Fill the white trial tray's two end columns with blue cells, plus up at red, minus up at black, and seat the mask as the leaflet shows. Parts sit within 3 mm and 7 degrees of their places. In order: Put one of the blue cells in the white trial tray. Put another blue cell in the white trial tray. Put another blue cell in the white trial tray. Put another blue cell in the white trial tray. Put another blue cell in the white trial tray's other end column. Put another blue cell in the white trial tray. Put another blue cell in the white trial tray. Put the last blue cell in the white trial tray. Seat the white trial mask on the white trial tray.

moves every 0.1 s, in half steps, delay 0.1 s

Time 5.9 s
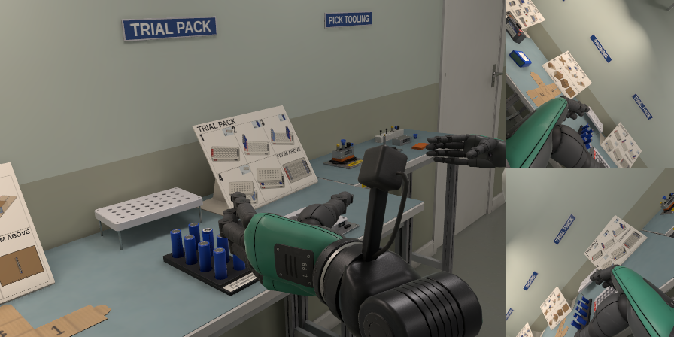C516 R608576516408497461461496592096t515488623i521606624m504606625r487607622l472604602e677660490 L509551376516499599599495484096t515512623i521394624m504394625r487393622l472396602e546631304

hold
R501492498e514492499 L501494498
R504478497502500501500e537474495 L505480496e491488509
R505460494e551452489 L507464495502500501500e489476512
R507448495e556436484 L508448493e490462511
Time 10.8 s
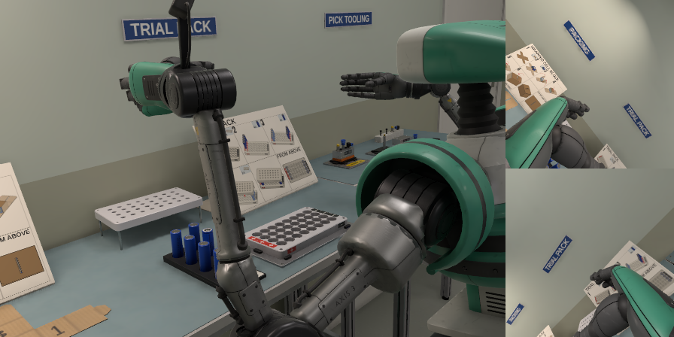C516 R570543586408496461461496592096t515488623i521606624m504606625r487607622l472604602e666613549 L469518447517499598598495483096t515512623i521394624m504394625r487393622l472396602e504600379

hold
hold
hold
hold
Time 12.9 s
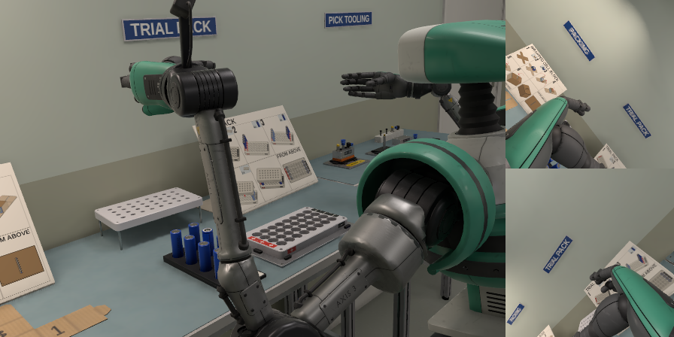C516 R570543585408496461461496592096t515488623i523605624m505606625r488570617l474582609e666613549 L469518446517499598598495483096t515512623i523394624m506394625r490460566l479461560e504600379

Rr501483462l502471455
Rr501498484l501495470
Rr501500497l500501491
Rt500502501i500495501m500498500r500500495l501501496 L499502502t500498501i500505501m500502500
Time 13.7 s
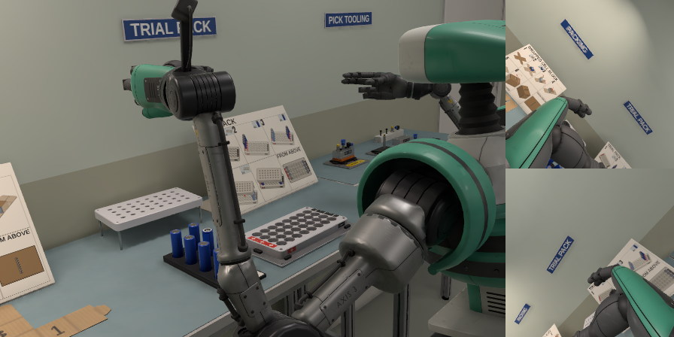C516 R570542584411486456456499590083t515497624i524592626m506596625r490540567l479539560e662617548 L469522450520506598598501479082t515503624i524408626m506404625r490460566l479461560e504602380

R502476492456466549500t500512500i500489500m500488500 L495582574462520541500t500488500i500511500m500512500
R504476493454464553500t500512500i500488500m500488500 L496586577461524545500t500488500i500512500m500512500
R505478496451466551500t500512500i500488500m500488500 L497586580460526549500t500488500i500512500m500512500
R504482500447466549500t500511500i500495500m500488500 L498588580460530549500t500489500i500505500m500512500
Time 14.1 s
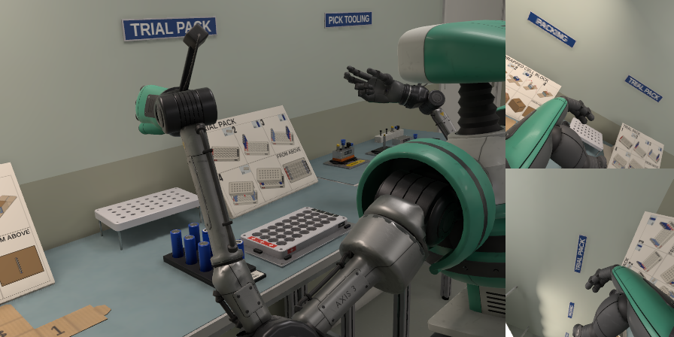C516 R572535583434445449436506576053t515512625i524578626m506581625r490540567l479539560e649627542 L469540464528538588590521462053t515488625i524422626m506419625r490460566l479461560e504602380

R505486507444468547500t500509500i500494500m500495500 L499588583461532552500t500491500i500506500m500505500
R508490515440470545500t500502500m500495500 L499586583462534555500t500498500m500505500
R506494519437470542500t500503500i500497500 L501586584464538556500t500497500i500503500e481432490
R508498520437472537500t500503499i500497499m500497499 L502584582464540556500t500497499i500503499m500503499e478404486
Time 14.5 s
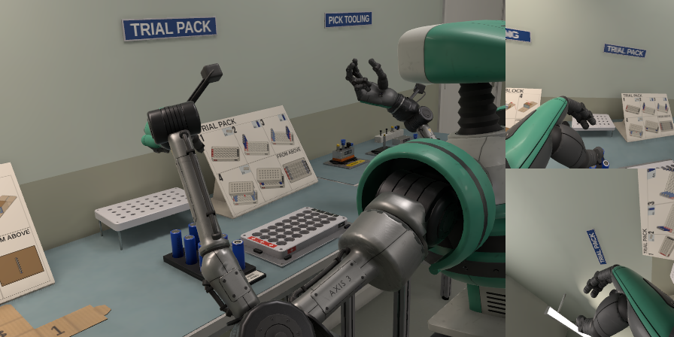C516 R574531585467411468419510557036t515521625i524570626m506572625r490540567l479539560e638634534 L468559480527569567567536436036t515479625i524430626m506428625r490460566l479461560e501592379

R505502516448478529500t500501500i500500499m500499500 L501568566473532547500t500499500i500500499m500501500e486394484
R503506515463486519500t500501500i500501500 L498550542482522534500t500499500i500499500e489434499
R502504510470488514500 L499534531487518525500e482494525
R500506509471490512500 L499534531488518523500e474536550
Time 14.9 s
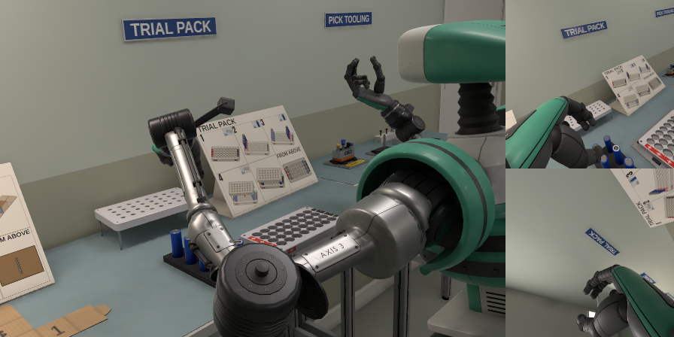C516 R576531590487401496410510542033t515523624i524570625m506571625r490540567l479539560e638635531 L468573491517586548541538417033t515477624i524430625m506430625r490460566l479461560e497579379

R498508512469490511500 L501536537487518525500
R498506517463488514500 L499544545484524530500
R499512520453484516500 L503556554479532536500
R498518521443480518500 L506566562475538543500
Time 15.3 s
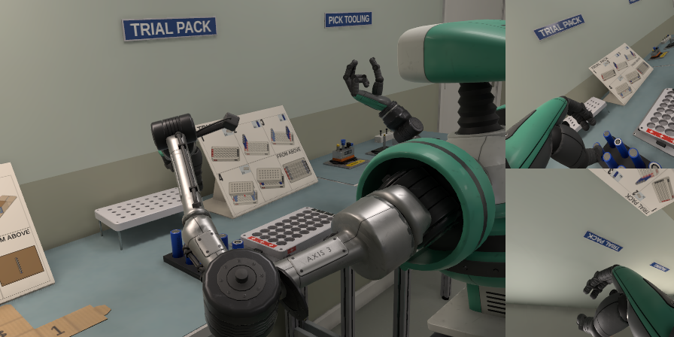C516 R576532593495402520406511531033t515523624i524571625m506571625r490540567l479539560e653630537 L468582498507593537520535408033t515477624i524429625m506430625r490460566l479461560e492588392

R495526527434478517500 L506574566474544550500
R490536527427478514500 L505580568473548551500
R485542524423478509500 L504578565474548550500
R482546518422478506500 L504566556478542542500
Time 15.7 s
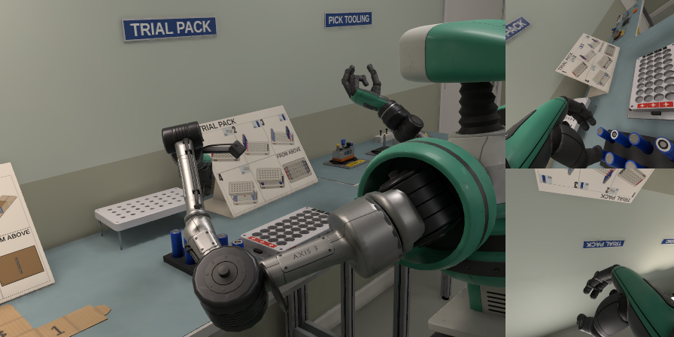C516 R574539600498421561401511512033t515523624i524571625m506571625r490540567l479539560e671611548 L468597511484597520481517403033t515477624i524429625m506430625r490460566l479461560e489593409

R482548513421480504500 L503550542482532534500
R481552506421480499500 L502530526489520521500
R482554500423478496500 L502514510
R482556495422478493500 L500502500501502503500
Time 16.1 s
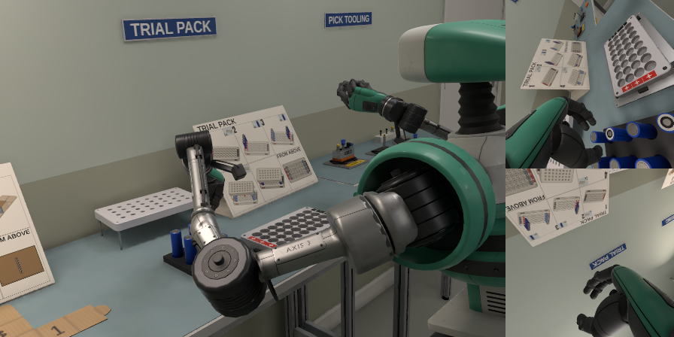C516 R570552604488463592401511492033t515523624i524571625m506571625r490540567l479539560e676597553 L468606518468594514460500408033t515477624i524429625m506430625r490460566l479461560e488594417

R483556489422478488500 L501500498
R484556483422478486500e509438514
R486556475423476482500e495462513
R489556469425476479500e480486517
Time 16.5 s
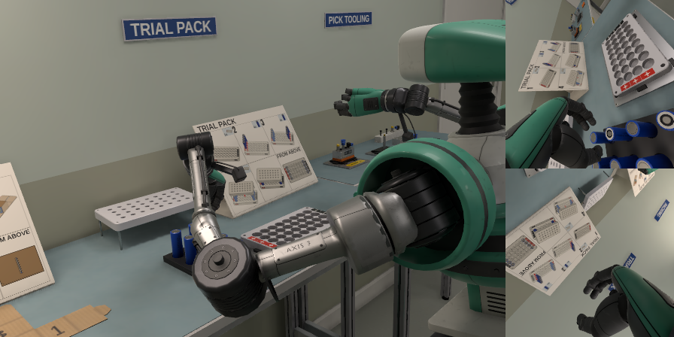C516 R566565601473515595405510472033t515523624i524571625m506571625r490540567l479539560e678585556 L468606518467593515460500408033t515477624i524429625m506430625r490460566l479461560e488594417

R495552463425474474500e464504522
R498548456426472472500
R501544451430470470500 L500500500
R504542450434470467500
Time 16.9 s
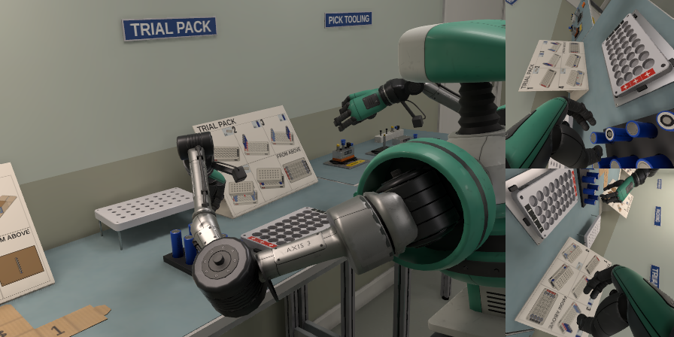C516 R565577593466563570413508451033t515523624i524571625m506571625r490540567l479539560e670586560 L468606518467593515460500408033t515477624i524429625m506430625r490460566l479461560e488594416

R507538452436470466500
R507532456445474471500
R506524467458480476500
R505516478474486484500
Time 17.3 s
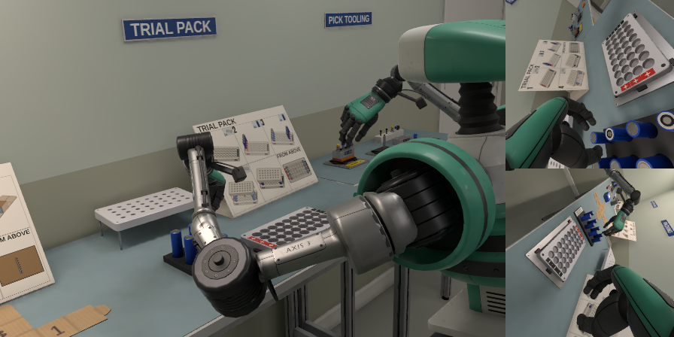C516 R567585582472590533426502433033t515523624i524571625m506571625r490540567l479539560e659588564 L468606518467593515460500408033t515477624i524429625m506430625r490460566l479461560e488594417

R501506489488494493500
R500502496
R500500500498500499500
R500500500
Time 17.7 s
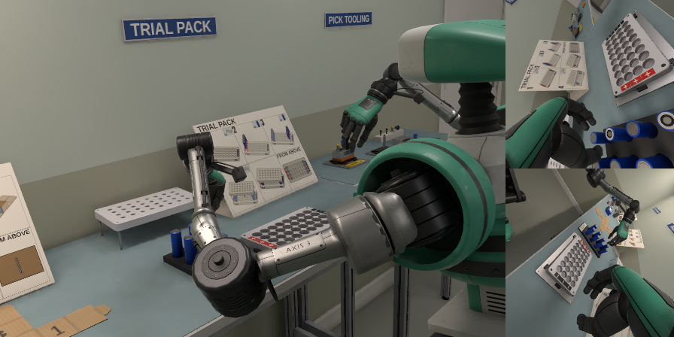C516 R568587580476594525428500430033t515523624i524571625m506571625r490540567l479539560e657589564 L468606518467593515460500408033t515477624i524429625m506430625r490460566l479461560e488594417

hold
L500502500
L502516501
L504534502
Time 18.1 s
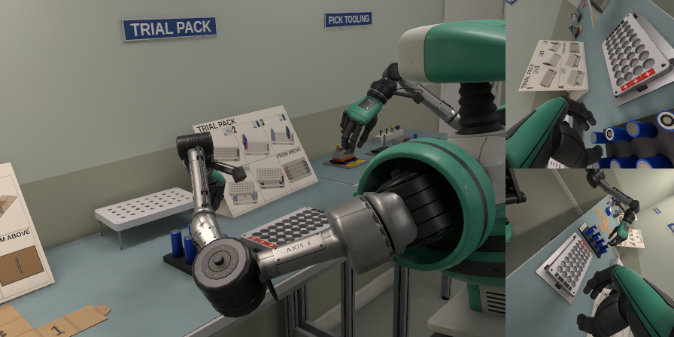C516 R568587580476594524429500430033t515523624i524571625m506571625r490540567l479539560e657589564 L468606518467593515460501408033t515477624i524429625m506430625r490460566l479461560e488595416

L504550502497500501500
L501554503t500498500i500502500m500502500
L501550503t500492500i500508500m500508500
L500544500t500497500i500504500m500502500
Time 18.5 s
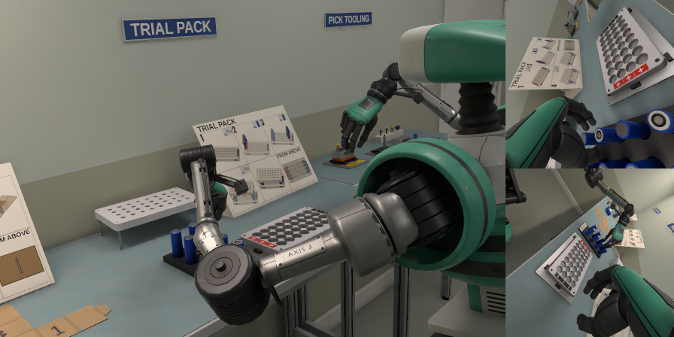C516 R568587580476594524429500430033t515523624i524571625m506571625r490540567l479539560e657589564 L468616519467593514460499408030t515476624i524430625m506431625r490460566l479461560e490598415

L501528498t500493498i499504499m500504498r500500499l500500499
Lt500501500i500501500m500504500r499500500
Li500500501
L500498500t500497500i500502500m501500500
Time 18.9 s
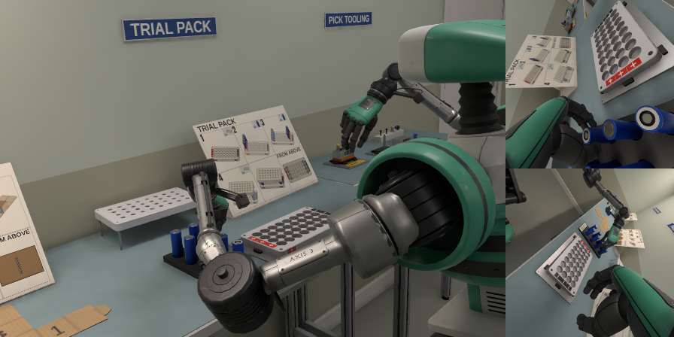C516 R568587580476594524429500430033t515523624i524571625m506571625r490540567l479539560e657589564 L468621519467593514460499408022t515472624i524434625m506436625r490460566l479461559e490599414

L500482500t501487497i499505498m500502498r500499498l500500498
L502464501500502500500t501488497r501500497l501500497
L524454515501510498500t501489497i499505498m499504498
L553462532499520497500t501489497i499506498m500505498r500500497l501499497
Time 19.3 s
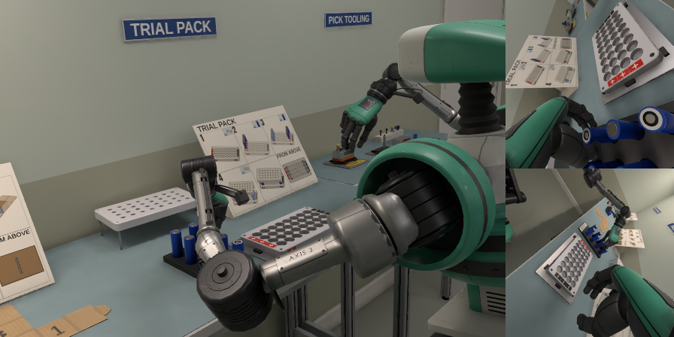C516 R567587580476594524429500430033t515523624i524571625m506571625r490540567l479539560e657589564 L468617519467593514459499409020t515470624i524435625m506435625r490460564l479461557e490598416

L579478548497530496500t501487496i499507498m500506498r500500497
L588492556497534496500t501485495i499508498m500506497r500500497l500500498
L590500557497534496500t501484495i499509498m500507497r500500497l500500498
L586502552499532497500l500500498
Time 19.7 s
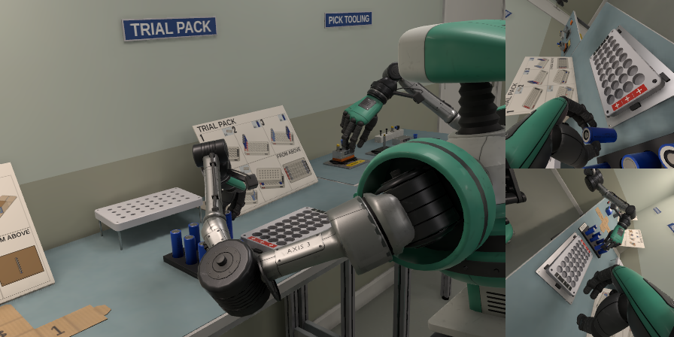C516 R568587580476594524429500430033t515523624i524571625m506571625r490540567l479539560e657589564 L484613529473594519441499419019t516469624i524435625m506435624r490460560l479460554e490599428

L567502540499526497500t501483495i499511497m500509497r500499497l500499498
L549500528499518497500e505496534
L526498516499510497500
Lr499499499l500499499
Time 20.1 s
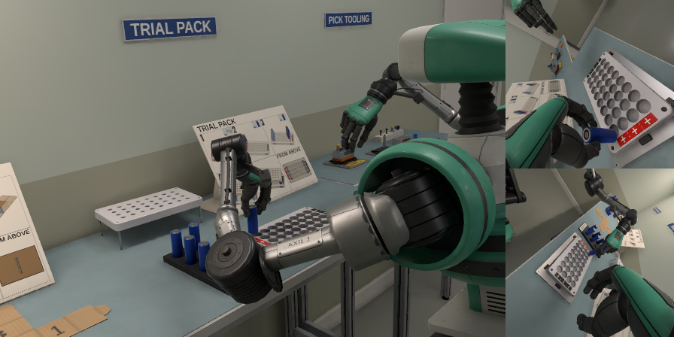C516 R568587580476594524429500430033t515523624i524571625m506571625r490540567l479539560e657589564 L496614537478595522429499429019t515470624i524435625m507436625r491459557l479459552e492598435

hold
hold
Lt502482494i498509497r500498499
hold
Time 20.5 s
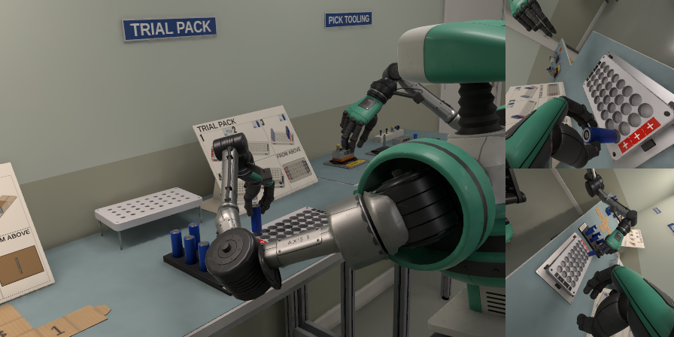C516 R568587580476594524429500430033t515523624i524571625m506571625r490540567l479539560e657589564 L497614537479595522429500430019t515470624i524436625m507436625r490458556l478458551e492599435

L501502498
L501506498501500503500
L503510499
L502510501499500502500
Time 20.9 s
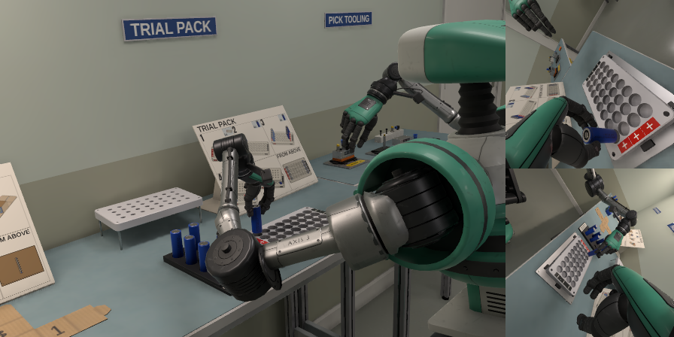C516 R568587580476594524429500430033t515523624i524571625m506571625r490540567l479539560e657589564 L497615537478595522429499430019t515470624i524435625m507436625r490457556l478458551e492599435

L500510500
L500508500
L501508498
L501508498
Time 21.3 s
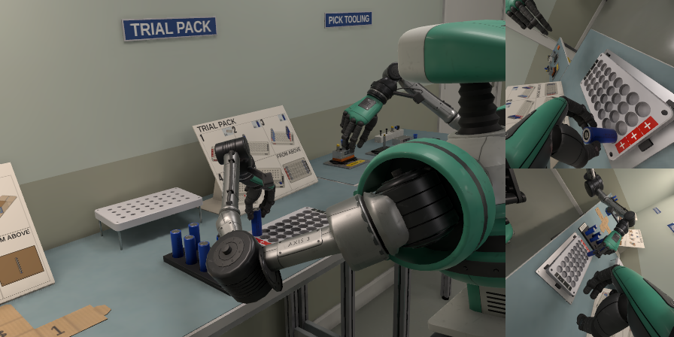C516 R568587580476594524429500430033t515523624i524571625m506571625r490540567l479539560e657589564 L497617537477595521429499430019t515470624i524435625m507436625r490457556l478458551e492600435

L500510500
L500508500
L500506500
hold
